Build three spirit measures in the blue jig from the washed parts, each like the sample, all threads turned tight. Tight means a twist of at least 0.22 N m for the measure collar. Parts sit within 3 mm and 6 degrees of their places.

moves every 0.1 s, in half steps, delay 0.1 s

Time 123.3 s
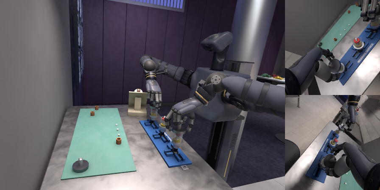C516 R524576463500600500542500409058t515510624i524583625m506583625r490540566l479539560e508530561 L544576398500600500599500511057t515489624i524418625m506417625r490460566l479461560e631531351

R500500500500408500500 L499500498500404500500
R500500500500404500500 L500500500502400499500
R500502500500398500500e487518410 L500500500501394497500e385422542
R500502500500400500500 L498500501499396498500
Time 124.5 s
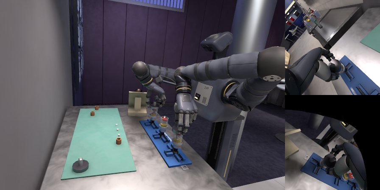C516 R524576463501600500595499531049t515513624i524577625m506576625r490540566l479539560e504538528 L544576398500600500495500600049t515487625i524422625m506424625r490460566l479461560e594507367

R501500502500534500500t501518497i499493499m500495498r500500497 L500500500500536500500t501483498i499507500m500504499r500500497l501500497
R501500502500556500500i499491499m500493498r500500497l501500497e498496550 L501500502500556500500t501483497i499508499m500506498e542512477
R500500500500574500500t502515497i499489498m500491498r500500497l501501497 L501500502500576500500t500483497i499509498m500509498r500500497l501499497
R500500500500590500500r500500497e503490585 L502500499500592500500i499510498r500500497l501499497
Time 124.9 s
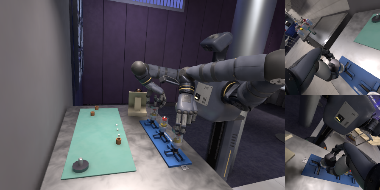C516 R524576463500600500600500499045t515517624i524578625m506577625r490540563l479539556e504537538 L544576398500600500529500596044t516483624i524423626m506424625r490460563l479461557e603510361

R500500500500600500500i499490499r500500497l500500498 L502500499500604500500t499484497
R500500500498600501500t502516498r500500497l500500498 L502500499500606500500r500500497l500500498
R500500500498598501500e521472583 L502500499500600500500
R500500500500594500500r500501498l500501498 L500500500501594502500i499509499r500499497l500500498
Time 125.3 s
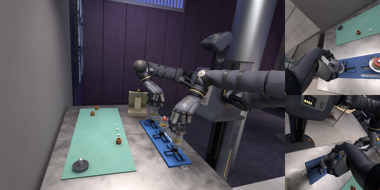C516 R524576463500600501579500438045t515516624i524577625m506576625r490540559l479540554e505535553 L544576398501600500583500556044t516483624i524424625m506424625r490460560l479460554e620522353

R500500500500588500500e528446553 L500500500501592502500
R500500500498584501500t503518497m500494499r500501499e533430538 L501500497501590502500
R502500499498580501500 L501500497501584502500r500499499l500499499
R502500499500576500500i499492499r500501499l500501499 L499500498502578499500
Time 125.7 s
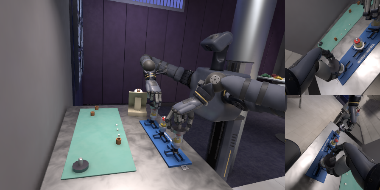C516 R524576463500600500522500402045t515516624i524576625m506575625r490541558l479541552e512523565 L544576399500600499599500488044t516483624i524424625m506424625r490459557l479460552e635535351

R499500498500574500500 L499500498502576499500
R499502498500576500500 L499500498502576499500t499484497r499499499l500499499
R502502499500576500500r499501499e506464464 L499500498502578499500
R501502497502580499500 L500502500502582499500e447494497
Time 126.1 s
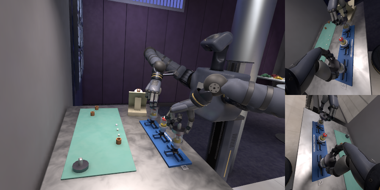C516 R524576463500600500465500406045t515516624i524576625m506575625r490541557l478542551e517510563 L544576398500600499576500435044t516483624i524424625m506424625r490458557l478459551e633536350

R499502498502590499500 L498502501500592500500
R499502498503600501500 L499502498500602500500
R501502497503606501500 L499500498499608498500e406478511
R501502497502608499500e527460383 L497502499499612498500
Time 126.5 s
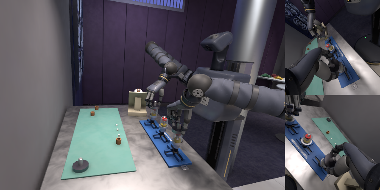C516 R524576463500600499414500449045t515516624i524577625m506575625r490542556l478542551e518501548 L544576399499600499516500401044t516483624i524424625m506424625r490458556l478458551e619534350

R499502498502608499500 L498502501499612498500
R500502500503604501500 L498500501499608498500e410480529
R502502499503596501500e523494415 L499500498499600498500t498483497r500499500
R502502499502586499500 L500500500499590498500
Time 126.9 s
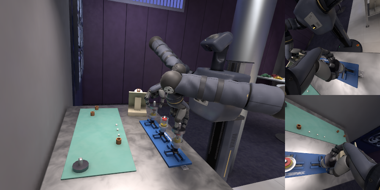C516 R524576463500600499404500527045t515516624i524577625m506575625r490542556l478542551e524495525 L544576398499600500437500422044t516484624i524424625m506424625r490458556l478458551e598530355

R503502501501568497500 L498500501497570499500e453492522
R503502501502548496500 L498500501497550499500e471484518
R502502499503526498500 L498500501497526499500
hold
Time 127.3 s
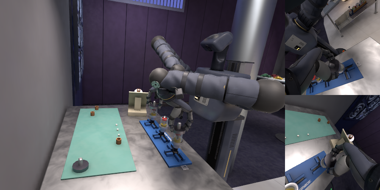C516 R524576463500600500432500573045t515516624i524577625m506575625r490542556l478542551e526495514 L544576398500600500405500469044t515484624i524424625m506424625r490457556l478458551e588527360

Rt504517497r500501500
R500502500499500498500
hold
Rt502512498i499494499m500496499 Lt500488498i500506499m500506499
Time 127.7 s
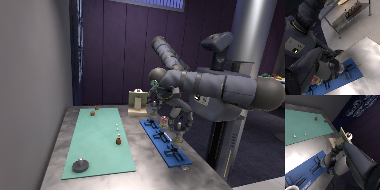C516 R524576463500600500433500574045t516516624i524577625m506575625r490543556l478542551e526496514 L544576398500600500405500470044t514483624i524424625m506424625r490457556l478458551e588527360

R499500498t500504500i500498500m500499500 Lt500497500i500502500m500502500
R499500498500498500500t500499500i500501500m500501500 L500500500500498500500t500501500i500499500m500499500
R500500500500496500500t500498500i500502500m500502500 Lt500502500i499497500m500498500
R500500500500492500500t500497500i500503500m500504500 L500500500500494500500t500503500i499496500m500496500
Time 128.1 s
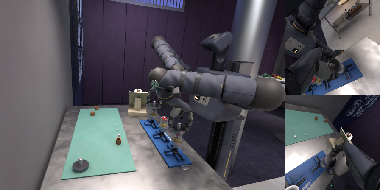C516 R524576463500600500433500574047t516515624i524578626m506576625r490543556l478542551e526496514 L544576398500600500405500469046t515485624i524424626m506424625r490457556l478458551e588527360

R500500500500478500500t500496500i500504500m500505500r500499500 L501500502500476500500t500504500i500495500m500496500
R500500500499460498500m500505500r500500503l500499501 L501500502500456500500i500495500m500496500r500500503l500501501e524496490
R500500500499438498500r500500504l501498505 L500500500500434500500i500497500r500501504l501502505
R500500500500420500500t499500500r500499504l500499504e489494554 L500498500501416502500i500499500r500504505l500501504
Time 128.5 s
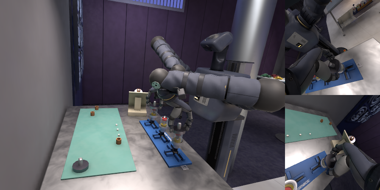C516 R524576462501600500417501556057t516511624i524582625m506582625r490542558l478541552e525495520 L544576399500600500416500446056t515489624i524417626m506418625r490457558l478459552e593527358

R500500500498406501500r500497504l500500504 L500500500501404502500r500502505l500501503
R501498502498398501500r500498504l500499504 L500500500500394500500r500499504l501502503e586512473
R501500502500394500500r500499505 L500500500500390500500r500499503
R501500502500394500500l501499503e474540610 L501498502501390502500r500500502l501501502
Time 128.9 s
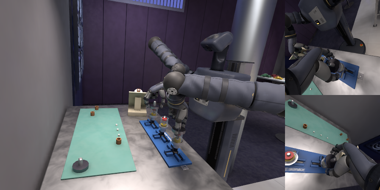C516 R524576462500600500401500485057t515511624i524582625m506583625r490540563l478540558e520498539 L544576398500600499477499403057t515489624i524417626m506418625r490459564l479462557e611530352

R501500502500396500500 L501498502501392502500l500500501
R500500500500400500500e486550600 L500500500501396502500r500501501l500499501e586518494
R498500501499410498500e497538579 L500500500501408502500
R498500501497420499500 L500498500501418502500r500500501l500499501
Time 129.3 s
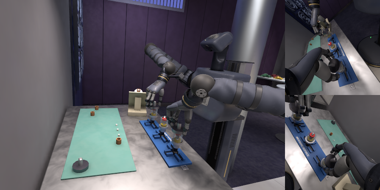C516 R524576462500600501434501425057t515511624i524582625m506583625r490540566l479539560e517506555 L544576398500600500547499412057t515489624i524417626m506418625r490460565l479462558e626534350

R500500500499426498500 L500500500500422500500
R497500499499428498500 L500500500500422500500
R497500499499426498500e473572514 L500500500500422500500
R498500501499424498500 L500500500500422500500
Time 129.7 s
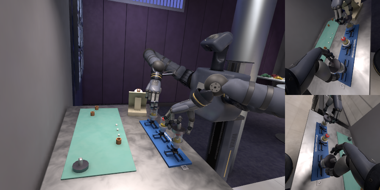C516 R524576462500600500494500400057t515511624i524582625m506583625r490540566l479539560e513520565 L544576398500600500592500462057t515489624i524417626m506418625r490460566l478461559e636537351

R498502501500420500500 L498500501500418500500
R500502500500416500500 L498500501500412500500
R500502500500410500500 L500500500500408500500
R499500498500406500500e477534432 L500500500500402500500
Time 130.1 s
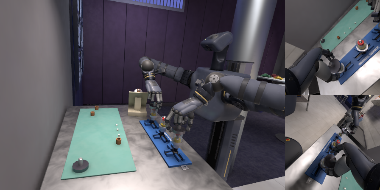C516 R524576463500600500554500416057t515511624i524582625m506583625r490540566l479539560e507533558 L544576398500600500597500525057t515489624i524417626m506418625r490460566l478461559e627529351

R499500498500400500500 L500500500499396498500
R500500500500396500500e486518408 L500500500499392498500e385418542
R500502500500400500500 L499500498499396498500
R500500500501408502500t500501500i500499500m500499500e499504414 L500498500499404498500t500499500i500501500m500501500e408448549
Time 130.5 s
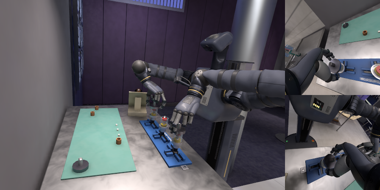C516 R524576462501600500597499477057t515511624i524582625m506583625r490540566l479539560e504538539 L544576398499600500550500587057t515489624i524417626m506418625r490460566l478461559e604514359

R500500500501424502500t500505500i500495500m500495500 L501500502501420497500t500495500i500505500m500505500e434456545
R500500500501442502500 L503500501501440497500e459460540
R501502502501464502500t500505500i500495500m500495500 L501498502499464498500t500495500i500505500m500505500
Rt500504500i500495500m500495500 L500498500t501501500i500505500m500505500
